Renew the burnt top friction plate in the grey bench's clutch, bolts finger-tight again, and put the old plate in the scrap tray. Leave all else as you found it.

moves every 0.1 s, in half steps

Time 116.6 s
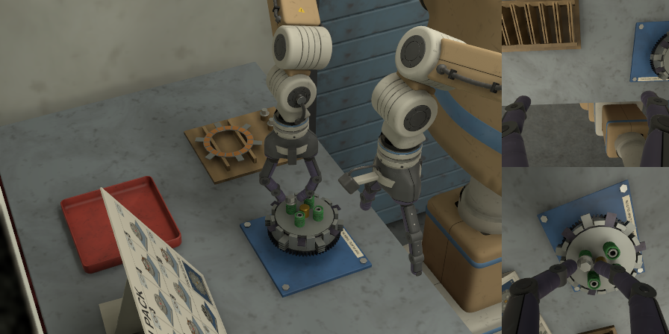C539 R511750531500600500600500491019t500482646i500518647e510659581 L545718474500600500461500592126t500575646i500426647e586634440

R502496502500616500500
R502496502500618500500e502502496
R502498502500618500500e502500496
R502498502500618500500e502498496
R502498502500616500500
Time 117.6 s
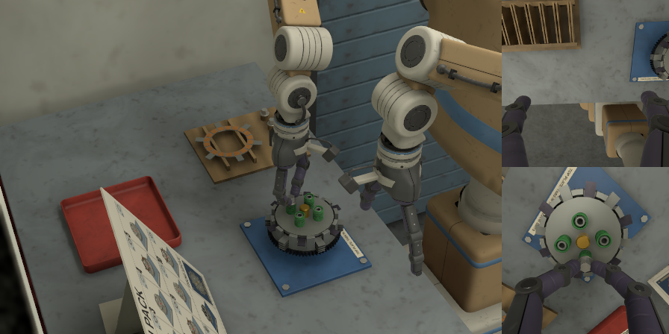C539 R511750531500600501445500416010t500487647i500513647e511659581 L545718474500600500461500592126t500575646i500426647e586634440

Rt500502499i500498499
Rt500508497i500490496
Rt500514494i500482491
R502498502500472500500t500518492i500476488
R502498502500424500500
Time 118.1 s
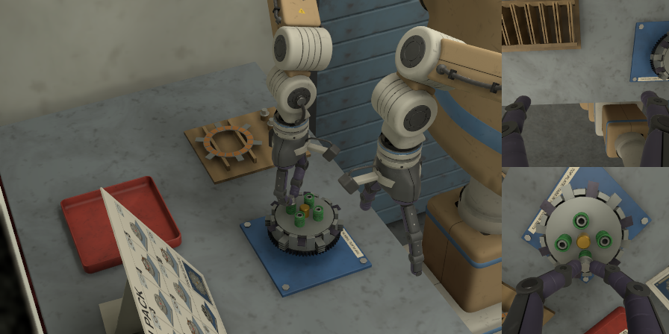C539 R511750531500600500458500409007t500488646i500512647e510659581 L545718474500600500461500592126t500575646i500426647e586634440

R502498502498394500500i500476488e510478494
R502498502500384500500
R502498502500384500500
R502498502500384500500
R502498502500382500500e513480487
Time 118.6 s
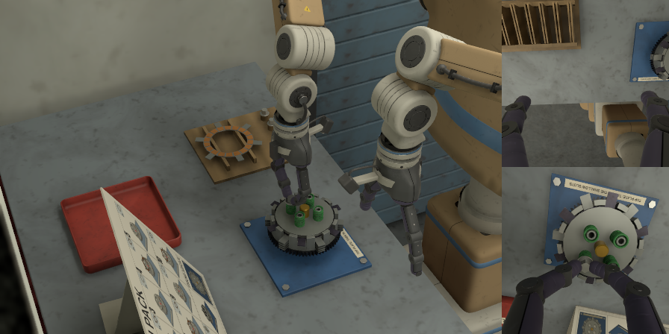C539 R511750531500600500563500422007t500488646i500512647e513653580 L545718474500600500461500592126t500575646i500426647e586634440

R502498500500384500500
R502498500500384500500
R502498500500380500500
R502498500498382502500
R502498500498382502500e506494496
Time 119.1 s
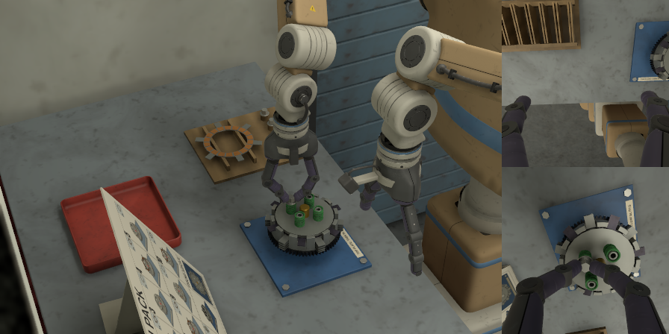C539 R511750531500600500597500522007t500488646i500512647e516647578 L545718474500600500461500592126t500575646i500426647e586634440

R502498500500382500500e502502496
R502498500500384500500e498506498
R502498500498384500500
R502498500498382500500e500500498
R502498500498382502500e496508500
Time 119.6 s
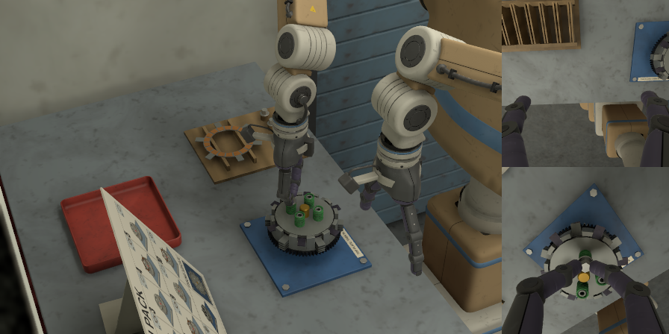C539 R511750531501600500522499598006t500489646i500512647e517647577 L545718474500600500461500592126t500575646i500426647e586634440

R502498500498382502500
R502498502498384500500e500502500
R502498502498384500500e494508502
R502498502498384500500
R502498502500384500500e500502498
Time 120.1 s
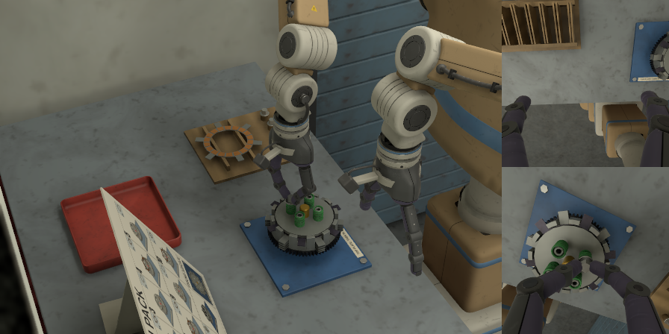C539 R511750531500600500430500571006t500489646i500512647e517646577 L545718474500600500461500592126t500575646i500426647e586634440

R502498500500380500500t500508497i500487495
R502498500498384498500t500501500i500500501
R502498502498412498500t500498500i500502500
R502498502500458500500t500496500i500505500
R502498502500488500500t500494499i500506499
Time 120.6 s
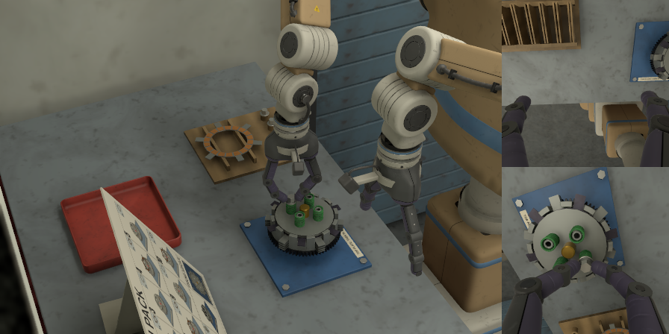C539 R511750531500600500400500493013t500485646i500515647e519644576 L545718473500600500461500592126t500575646i500426647e586634440

hold
Ri500503500
R502498502500528500500t500499500i500501500
R502498502500576500500i500499500
R500498502500608500500
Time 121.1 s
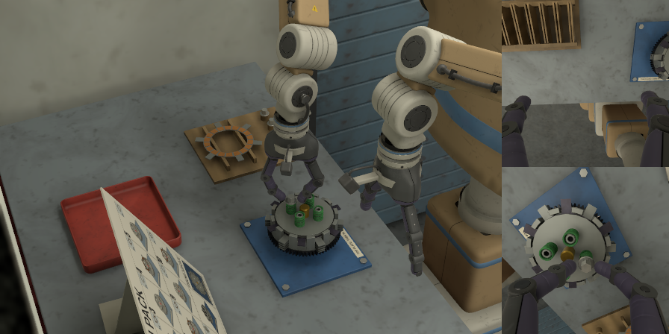C539 R511750531500600500405500530020t500481646i500518647e518646577 L545718473500600500461500592126t500575646i500426647e586634440

R500496502500616500500
R502496502500614500500
R502498502502618500500
R502498502502618500500
R502498502500618500500
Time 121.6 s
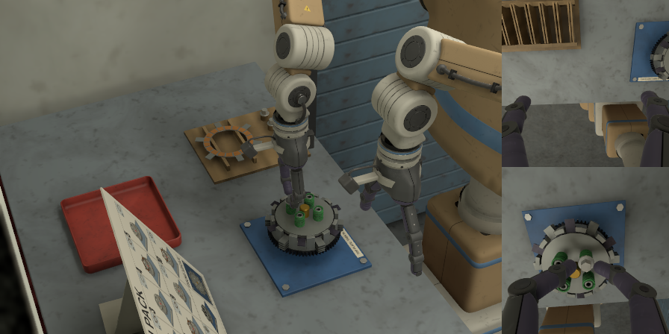C539 R511749531501600500474500597019t500481646i500517647e513652580 L545718474500600500461500592126t500575646i500426647e586634440

R502498502500616502500
R502498502502618500500
R502498502502618500500e494518500
R502498502500616500500
R502496502500618500500e496514500
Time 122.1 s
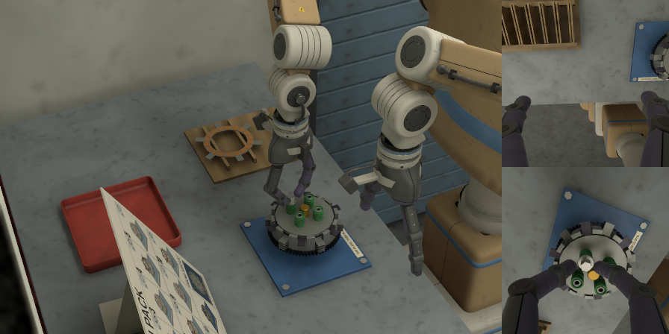C539 R511749531500600499582500557019t500481646i500517647e510658581 L545718473500600500461500592126t500575646i500426647e586634440

R502498502502618500500e500506496
R502498502502618500500e504498494
R502498502500618500500
R502496502500620500500e500502498
R502498502500618500500e502498496
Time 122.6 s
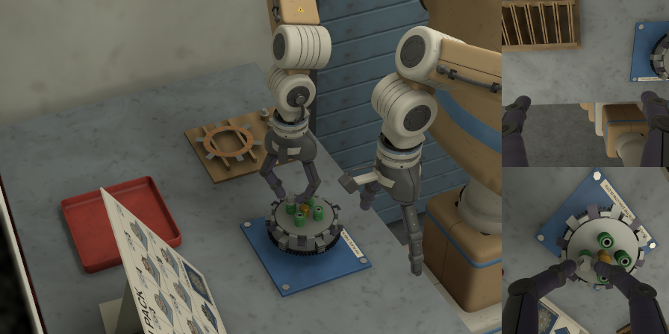C539 R510749531500600500586500450019t500481646i500517647e510659581 L545718474500600500461500592126t500575646i500426647e586634440

R502498502500616500500e502500496
R502498502500616500500e502502496
R502496502500618500500e502500496
R502496502500618500500e502500496
R502498502500618500500t500504500i500495500e502500496
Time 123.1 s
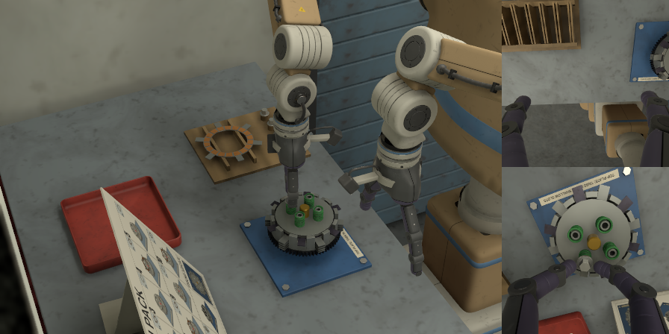C539 R511749531500600500493500400019t500481646i500517647e511658581 L545718474500600500461500592126t500575646i500426647e586634440

R502500502500616500500
R502500502500590500500t500505500i500495500e498510498
R502498502500544500500t500504500i500495500
Rt500505500i500495500
R502498502t500501500i500499500
Rt500506498i500491496
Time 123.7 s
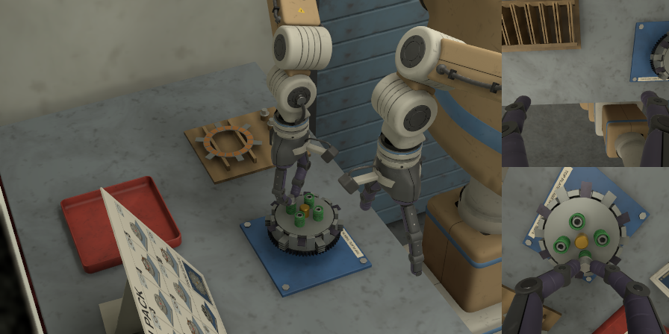C539 R511749531500600500444500417009t500487647i500512647e510659581 L545718474500600500461500592126t500575646i500426647e586634440

R502498502500472500500t500512494i500482491
R502498502500426500500t500516492i500476487
R502498502500394500500
R502496502500384500500t500516493i500476488e512476491
R502496502500384500500
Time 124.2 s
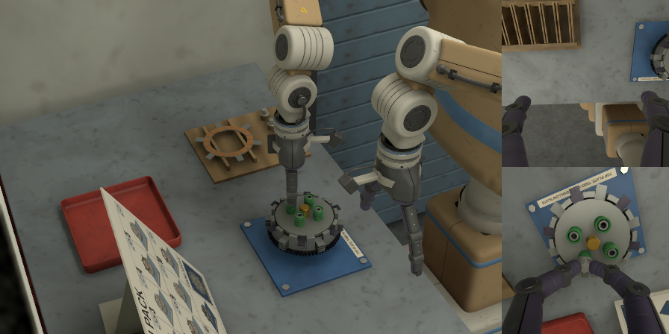C539 R511750531500600500500500400007t500488646i500511646e512656580 L545718474500600500461500592126t500575646i500426647e586634440

R502498502500382500500
R500498502500384500500e514478489
R500496502500382500500
R500498502500384500500
R502498500498384500500
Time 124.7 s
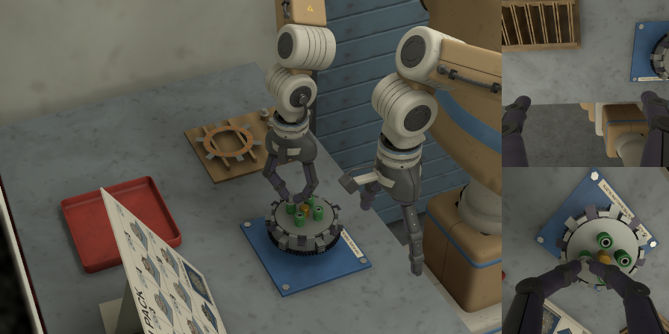C539 R511750531500600500590500457007t500488646i500511647e515649578 L545718474500600500461500592126t500575646i500426647e586634440

R502498500498384502500
R502498500500384502500
R502498500500382500500e502500496
R502498500498382500500e494510502
R502498500498382500500
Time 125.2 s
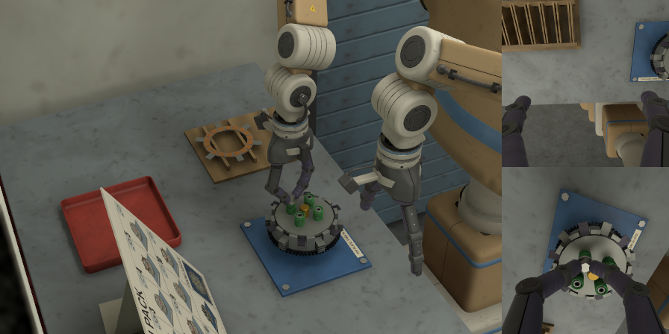C539 R511750532501600500571499571007t500488646i500511647e516647578 L545718474500600500461500592126t500575646i500426647e586634440

R502498500498382502500e500502498
R502498500498384502500e494508502
R502498500498384500500
R502498500498384500500e500502498
R502498500498382500500e496506500
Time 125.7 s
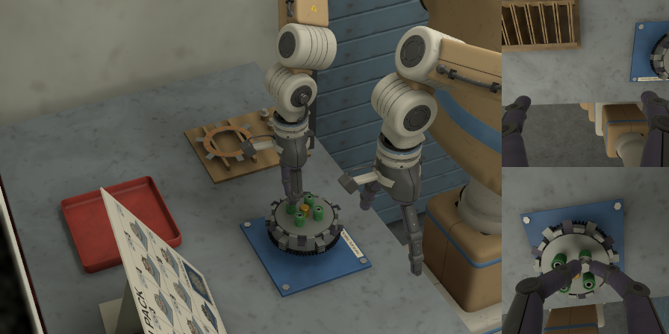C539 R511749531500600500479500598007t500488646i500512647e517647577 L545718474500600500461500592126t500575646i500426647e586634440

R502498500498380500500e498506498
R502498500498380500500e498504500
R502498500498384500500t500508497i500487495
R502498502500384500500t500501500i500499500
R502498502500410500500t500498500i500502500
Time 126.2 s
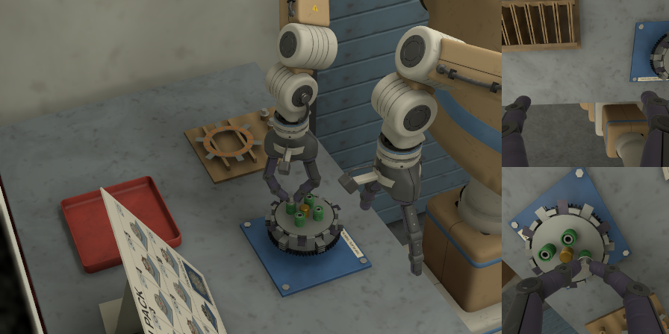C539 R511749531500600500401500512007t500487646i500512647e518645576 L545718474500600500461500592126t500575646i500426647e586634440

R502498502500458498500t500496500i500505500
R502498502500490498500t500495499i500506499
Rt500495500i500506500
Rt500498500i500503500
R502496502500526500500i500501500
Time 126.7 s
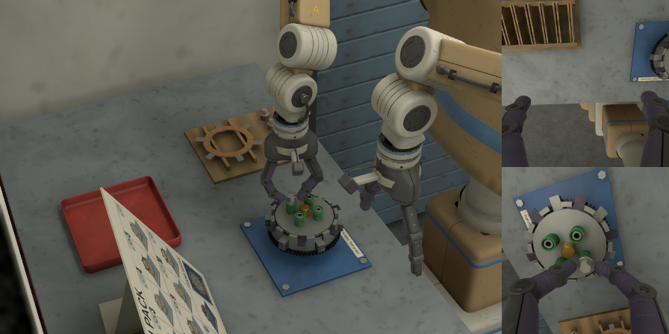C539 R511749531500600500400500493020t500482646i500518647e519644576 L545718473500600500461500592126t500575646i500426647e586634440

R502496502500570500500
R502498502500602500500
R502498502500610502500
R502498502500612502500
R502496502500612500500
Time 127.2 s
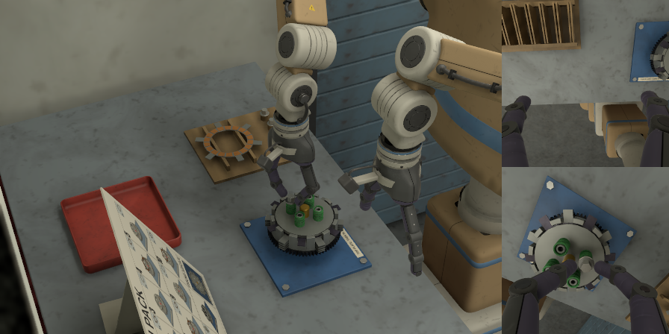C539 R511749531500600500431500572019t500482646i500518647e515649578 L545718473500600500461500592126t500575646i500426647e586634440

R502496502500612500500
R502498502500612500500
R500498502502610500500
R502498504502612500500
R504498502500608500500
